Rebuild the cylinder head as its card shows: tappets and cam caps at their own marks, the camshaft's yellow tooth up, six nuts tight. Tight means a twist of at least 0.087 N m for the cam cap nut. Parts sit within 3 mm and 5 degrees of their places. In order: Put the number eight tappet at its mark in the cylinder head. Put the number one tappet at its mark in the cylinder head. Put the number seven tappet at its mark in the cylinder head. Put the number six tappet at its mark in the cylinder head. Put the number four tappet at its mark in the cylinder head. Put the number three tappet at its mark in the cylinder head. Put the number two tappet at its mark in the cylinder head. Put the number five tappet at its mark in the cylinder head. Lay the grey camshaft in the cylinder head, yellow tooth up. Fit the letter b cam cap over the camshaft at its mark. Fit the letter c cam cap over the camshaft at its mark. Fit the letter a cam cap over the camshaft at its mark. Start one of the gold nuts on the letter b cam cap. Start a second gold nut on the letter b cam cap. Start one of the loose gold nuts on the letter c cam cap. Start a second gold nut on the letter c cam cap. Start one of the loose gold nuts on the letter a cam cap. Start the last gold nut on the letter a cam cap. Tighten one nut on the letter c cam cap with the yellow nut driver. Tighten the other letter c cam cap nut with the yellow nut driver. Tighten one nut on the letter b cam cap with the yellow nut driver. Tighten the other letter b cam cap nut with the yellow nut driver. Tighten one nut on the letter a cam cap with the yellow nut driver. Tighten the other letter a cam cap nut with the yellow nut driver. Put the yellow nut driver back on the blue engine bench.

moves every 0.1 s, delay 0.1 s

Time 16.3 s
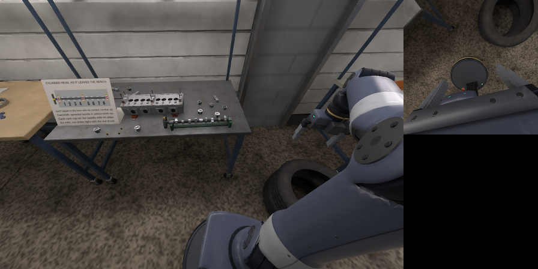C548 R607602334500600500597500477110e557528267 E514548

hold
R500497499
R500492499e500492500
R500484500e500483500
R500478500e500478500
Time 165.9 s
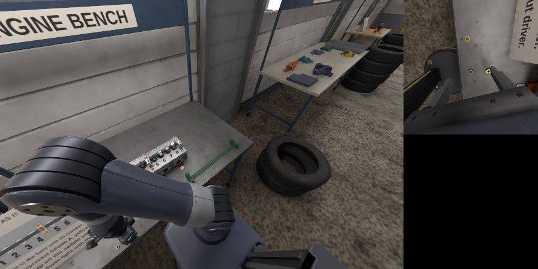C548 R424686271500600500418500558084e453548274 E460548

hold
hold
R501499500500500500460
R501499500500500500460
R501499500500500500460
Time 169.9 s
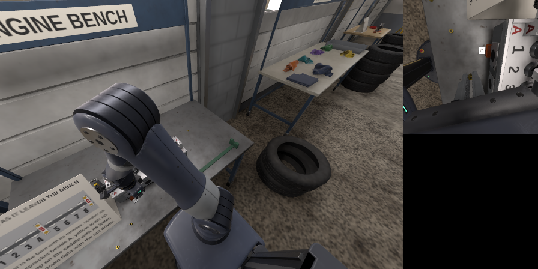C548 R427667309500600500416500555009e470537294 E460548

R504473544500501500500
R505474544
R505474544
R505474544501501500500
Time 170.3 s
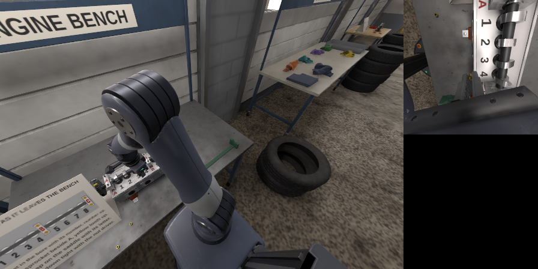C548 R428656328500600499417500556009e478535300 E460548

R504484536
R503502523
R501512511
R501508505
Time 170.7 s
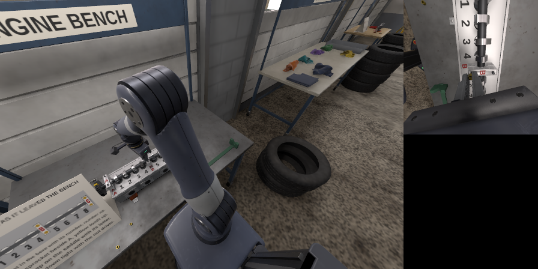C548 R430651343500600500418500557009e479536305 E460548

R501502501
hold
hold
hold
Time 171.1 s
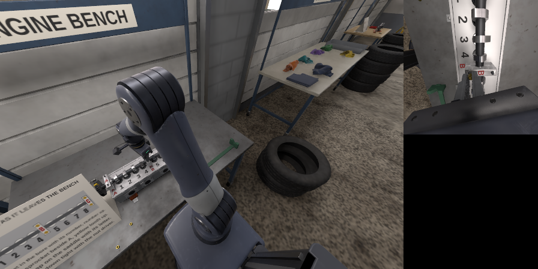C548 R430652344500600500418500557009e479536306 E460548

hold
hold
hold
R501500499
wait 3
R502501500
hold
R502502500
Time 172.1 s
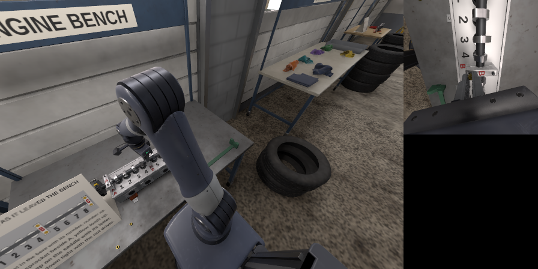C548 R430652344500600500418500557009e479536306 E460548

hold
R501502500
R501502500
R501503500
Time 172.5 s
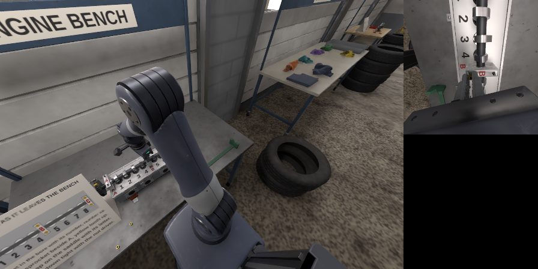C548 R430654344500600500418500557009e479536306 E460548

R501503500500504500500
R501502500500525500500
R500501500500547500500
R500501500500558500500
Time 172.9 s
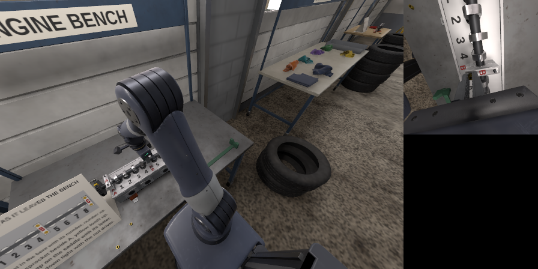C548 R430654344500600500443500582009e478537307 E460548

R500501500500560500500
R500501500500562500500
R500501500500561500500
R500501500500561500500
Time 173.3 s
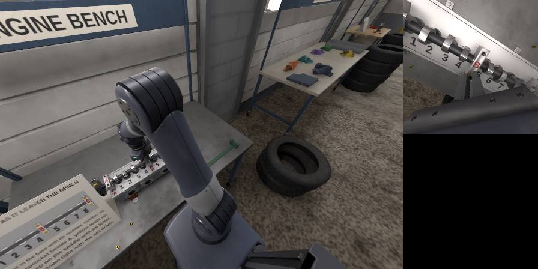C548 R430654344500600500528500596009e478537307 E460548

R500501500500561501500
R500501500501561500500
R500501500500560500500
R500501500500561500500
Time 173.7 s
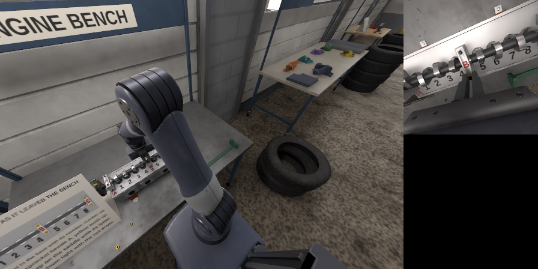C548 R430654344501600500592499539009e478537307 E460548

R500501500500562501500
R500501500500561501500
R501501500500561500500
R501501500500561500500
